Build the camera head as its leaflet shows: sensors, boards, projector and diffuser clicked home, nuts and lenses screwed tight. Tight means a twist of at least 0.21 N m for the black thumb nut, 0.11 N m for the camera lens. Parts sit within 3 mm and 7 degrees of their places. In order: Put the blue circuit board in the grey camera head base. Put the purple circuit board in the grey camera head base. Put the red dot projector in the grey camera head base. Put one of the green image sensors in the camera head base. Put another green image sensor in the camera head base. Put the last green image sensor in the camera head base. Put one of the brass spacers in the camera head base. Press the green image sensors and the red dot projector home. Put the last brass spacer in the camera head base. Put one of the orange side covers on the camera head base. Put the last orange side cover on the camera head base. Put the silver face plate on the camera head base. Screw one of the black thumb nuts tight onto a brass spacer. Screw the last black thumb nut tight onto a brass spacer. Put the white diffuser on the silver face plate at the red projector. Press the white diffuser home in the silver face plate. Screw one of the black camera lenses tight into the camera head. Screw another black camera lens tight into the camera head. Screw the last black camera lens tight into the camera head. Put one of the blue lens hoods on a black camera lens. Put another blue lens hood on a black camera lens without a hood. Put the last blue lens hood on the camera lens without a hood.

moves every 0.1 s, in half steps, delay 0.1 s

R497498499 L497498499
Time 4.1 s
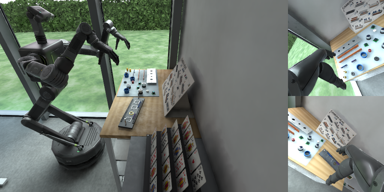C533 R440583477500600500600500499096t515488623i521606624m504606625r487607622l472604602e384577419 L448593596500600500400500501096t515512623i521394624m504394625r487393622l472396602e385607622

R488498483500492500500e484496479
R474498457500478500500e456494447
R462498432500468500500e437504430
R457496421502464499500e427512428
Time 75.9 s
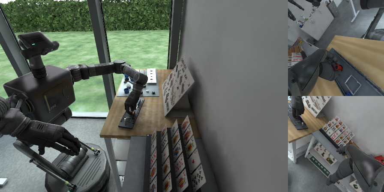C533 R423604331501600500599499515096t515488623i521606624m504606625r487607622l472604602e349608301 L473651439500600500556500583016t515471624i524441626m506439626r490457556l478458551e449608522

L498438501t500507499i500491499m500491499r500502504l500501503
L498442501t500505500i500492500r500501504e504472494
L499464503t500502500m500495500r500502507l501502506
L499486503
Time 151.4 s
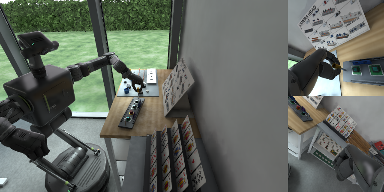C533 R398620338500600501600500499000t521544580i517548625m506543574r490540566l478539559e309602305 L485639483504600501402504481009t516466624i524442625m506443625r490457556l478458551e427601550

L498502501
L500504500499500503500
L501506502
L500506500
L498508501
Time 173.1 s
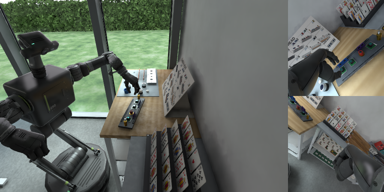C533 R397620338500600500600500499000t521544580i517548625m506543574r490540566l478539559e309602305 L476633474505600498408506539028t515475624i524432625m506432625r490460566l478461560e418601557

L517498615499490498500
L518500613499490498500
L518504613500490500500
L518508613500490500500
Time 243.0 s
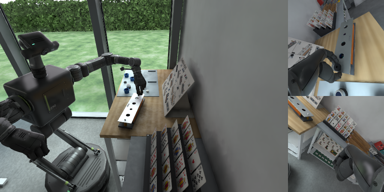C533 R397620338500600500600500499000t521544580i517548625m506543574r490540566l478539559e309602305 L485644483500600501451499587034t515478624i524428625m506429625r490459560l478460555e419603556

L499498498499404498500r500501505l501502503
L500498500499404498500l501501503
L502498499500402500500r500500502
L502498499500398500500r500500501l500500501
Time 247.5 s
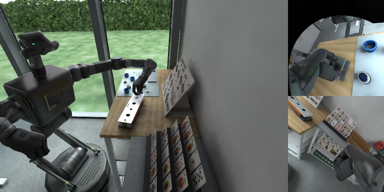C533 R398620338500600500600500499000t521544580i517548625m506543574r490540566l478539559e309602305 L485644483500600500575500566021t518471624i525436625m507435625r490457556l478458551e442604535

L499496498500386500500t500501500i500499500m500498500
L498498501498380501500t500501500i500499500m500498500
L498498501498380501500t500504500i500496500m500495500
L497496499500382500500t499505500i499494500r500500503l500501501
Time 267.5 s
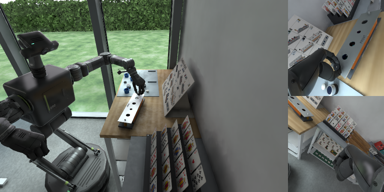C533 R397620338500600500600500499000t521544580i517548625m506543574r490540566l478539559e309602305 L484644483500600501441499581018t517470624i524437625m506435625r490459557l479459552e418603557

L504498500498608501500t499472489m500514494r500498499l500499499
L504500498498612501500
L504500498498614501500t499473489
L503500497500614500500t498473489i498511496r499499500e579500427
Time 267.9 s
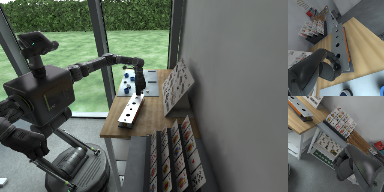C533 R397620338500600500600500499000t521544580i517548625m506543574r490540566l478539559e309602305 L485644483500600500510500599019t517470624i524437625m506435625r490457556l478458551e430604548

L503498497500614500500
L501498497500616500500
L500500496501606502500e559494422
L500498496501568502500
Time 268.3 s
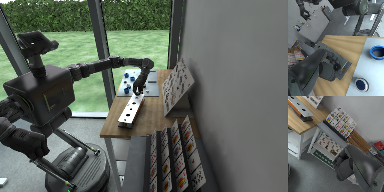C533 R398620338500600500600500499000t521544580i517548625m506543574r490540566l478539559e309602305 L485644483501600500577500564019t516470624i524437624m506435625r490457556l478458551e443603533

L500498496501528502500
hold
L500498496500502500500
hold
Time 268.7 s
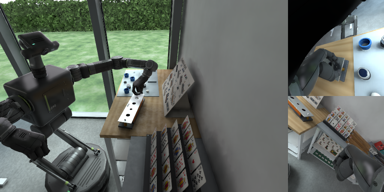C533 R398620338500600500600500499000t521544580i517548625m506543574r490540566l478539559e309602305 L485644483500600500588500547019t516470624i524437624m507435625r490457556l478458551e445602530

Lt499474490m499513495
L500498496500498500500t499487496i499505498m500507498
L500498496500494500500t500501500i499500500m501500500
L498498496500466500500i500499500m500499500
L498500496500428500500t500501500i500499500m500499500
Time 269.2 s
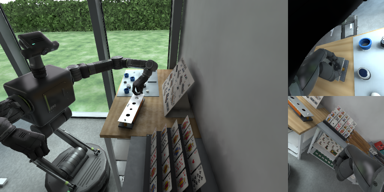C533 R398620338500600500600500499000t521544580i517548625m506543574r490540566l478539559e309602305 L485644483500600500587500550022t517472624i525436625m507434625r490457556l478458551e444603532

L499500498500398500500t499501500i500499500m499498500
L498498501500390500500t500502500i500497500m500497500e431498580
L498496501500388500500t500505500i499494500m500495500r500500503l500501501
L498496501497388499500t499505500m500495500r500502506l501502505
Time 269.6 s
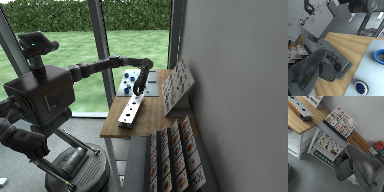C533 R398620338500600500600500499000t521544580i517548625m506543574r490540566l478539559e309603305 L485645483500600501537499593027t516474624i525433625m507431625r490457556l478458551e432603546

L497498499497388499500t499503500r501504505l500501504
L497498499499392498500m499500500r500502505l501501506
L497498499499394498500m500501500r500499503
L497498499499400498500r500499503l501501504
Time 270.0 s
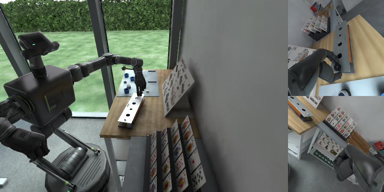C533 R398620338500600500600500499000t521544580i517548625m506543574r490540566l478539559e309603305 L485645483500600501463499593035t515478624i524429625m506428625r490460563l479460557e419603556

L497498499497406499500t500499500r500500502
L500498500498406501500l500500501
L500498500500402500500e514492492
L501498497500398500500
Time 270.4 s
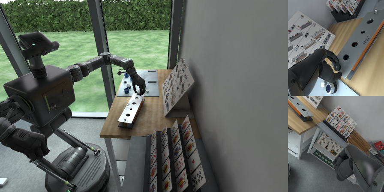C533 R397620338500600500600500499000t521544580i517548625m506543574r490540566l478539559e309602305 L485645483499600500413499550034t515478624i524429625m506429625r490459566l479461560e417603557

L501498497500392500500
L502500499500390500500e574492444
L502498499502386499500
L502498499503388501500
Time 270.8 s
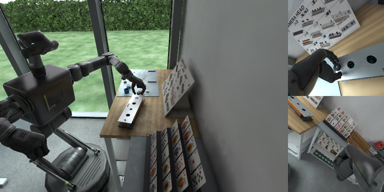C533 R397620338500600500600500499000t521544580i517548625m506543574r490540566l478539559e309602305 L485645482500600499402500479034t515478624i524429625m506429625r490459566l479461560e429601548

L500498500503390501500e576488421
L498498501503422501500
L498498501503462501500
hold
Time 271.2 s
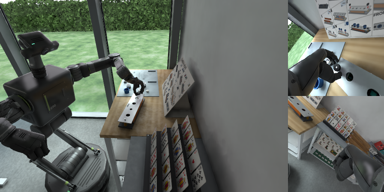C533 R398620338500600500600500499000t521544580i517548625m506543574r490540566l478539559e309602305 L485644482501600499433500425034t515478624i524429625m506429625r490459566l479461560e440600537

hold
hold
L498498501
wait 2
L497498503
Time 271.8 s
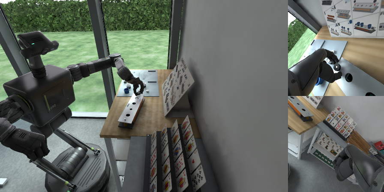C533 R398620338500600500600500499000t521544580i517548625m506543574r490540566l478539559e309602305 L485644482500600500434500424034t515478624i524429625m506429625r490459566l479461560e440600537

hold
L498498501
hold
hold
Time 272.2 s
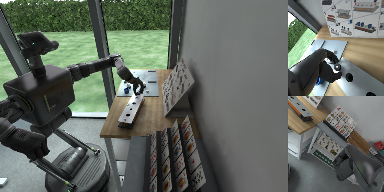C533 R398620338500600500600500499000t521544580i517548625m506543574r490540566l478539559e309602305 L485644483500600500434500425034t515478624i524429625m506429625r490459566l479461560e440600537

L500498500500504500500t500497500i500503500m500504500
L498498501500508500500t500491500i500508500m500510500
L499498503500514500500t500490500i500510500m500510500
L499498503500520500500t500493499i499502500m500503499l500500499
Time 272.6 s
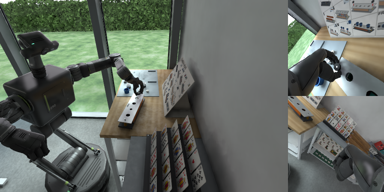C533 R398620338500600500600500499000t521544580i517548625m506543574r490540566l478539559e309602305 L485644483500600500431500428022t515472624i524435625m507435626r490459566l479461560e439600538

L500500500500532500500t501483494i499505498m499507496r500500497l500500498
L500500500500546500500t502472489i498510496m499511494l501500497
L500498500500574500500r500500497
L501498502500600500500t502471488i498514496m500515494r500500497l501499497
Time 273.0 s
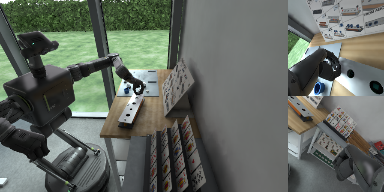C533 R397620338500600501600500499000t521544580i517548625m506543574r490540566l478539559e309602305 L485645482499600500411500454019t516469624i523435624m506435624r490459563l479461557e433601545

L501498502498612501500t503468486i498516495m500517493
L501498502497614499500r500500497l500500498
L500498500497610499500r500499497l500500498
L500498500497604499500i498515495m499515493l500500498
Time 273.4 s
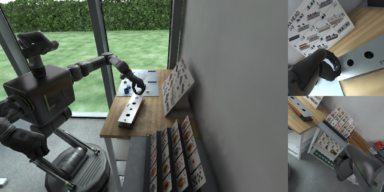C533 R397620338500600500600500499000t521544580i517548625m506543574r490540566l478539559e309602305 L485644483499600501404499529019t516469624i524436625m506436625r490459559l479460554e419602556

L500498500497600499500t502469487i498514495m499515494r500499498l500499498
L500498500497596499500t502470487m500514494r500499498
L502500499499594498500t502471488i498513495l500499499e515494493
L501500497500596500500t502472489i498513496r499499499l500499499
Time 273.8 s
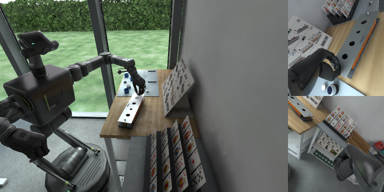C533 R397620338500600500600500499000t521544580i517548625m506543574r490540566l478539559e309602305 L485645483500600500443500582019t516470624i524436625m506436625r490458557l478459552e417602557

L499498498500600500500i498512496m500513495
L499500498500608500500t501473489
L499500498500614500500r500499499
L498500496500618500500
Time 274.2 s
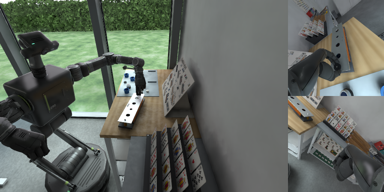C533 R398620338500600500600500499000t521544580i517548625m506543574r490540566l478539559e309602305 L485644483500600500511500599019t516470624i524436625m506436625r490457556l478458551e428602550

L498500496501620502500e582496419
L498500496501620502500
L497498497503616501500
L497498497503580501500
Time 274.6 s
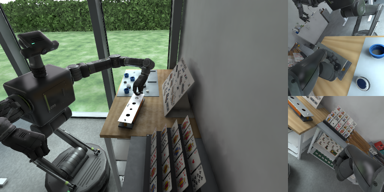C533 R398620338500600500600500499000t521544580i517548625m506543574r490540566l478539559e309602305 L485644483500600499579500561019t516470624i524436625m506436625r490457556l478458551e442602534

L497498497503538501500
hold
hold
hold
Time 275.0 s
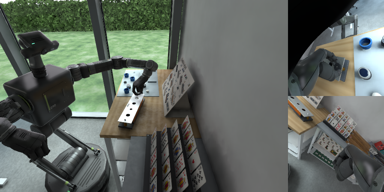C533 R398620338500600500600500499000t521544580i517548625m506543574r490540566l478539559e309602305 L485644483500600499588501547019t516470624i524436625m506436625r490457556l478458551e445602530

L496498500503498501500t500483495i499507498m500507497
L496498500502486499500t500497500i500501500m500501500
L497500499502448499500t500501500i500499500m500499500e475496538
L497500499502410499500t500501500i500498500m500498500
L496500502501386502500t500501499i500498500m500498500
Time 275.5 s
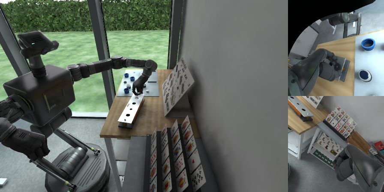C533 R398620338500600500600500499000t521544580i517548625m506543574r490540566l478539559e309602305 L485645482500600500576500566023t516473625i524434625m507435625r490457556l478458551e440602537

L497498503500382500500t501501499i500498500m500497500
L497498503500380500500t501504499i500495500m500495500r500502502l500501502
L496498502500380500500t501505500i500496500m500495500r500501504l500501503e421494567
L496498500499388498500t500503500r500503504l501503504
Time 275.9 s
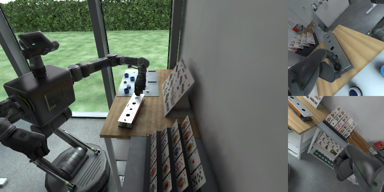C533 R398620338500600500600500499000t521544580i517548625m506543574r490540566l478539559e309602305 L485645483499600501505499600031t516476624i524431625m507431625r490458557l478459552e426602551

L497498499499396498500t499501501r500501505l501501505
L498498501499402498500r500500504
L500498500499404498500r500500504l500500503
L500498500499412498500t500499500r500500502
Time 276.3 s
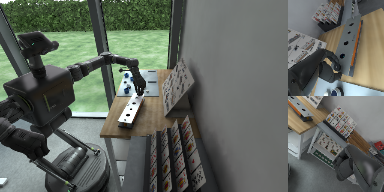C533 R397620338500600500600500499000t521544580i517548625m506543574r490540566l478539559e309602305 L485645483500600501438499578035t515479624i524429625m507429625r490459563l478461557e416602558

L499498498499444498500r500500502l500500502
Lr500500502
L500498500500496500500
hold
